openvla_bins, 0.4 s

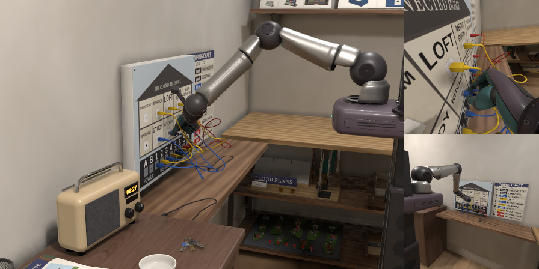R -106 -11 1796, -61 62 49, 46 -23 86, 1, tips 13 37 124, 15 60 126, 7 45 63, -11 43 56, -22 42 51. Base. Camera 624, 1 -97 -24

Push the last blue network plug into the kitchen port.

123 128 128 128 128 128 0 128 128 128 128 128 128 128 128 128 128 128 128 128 128 128 128 128 128
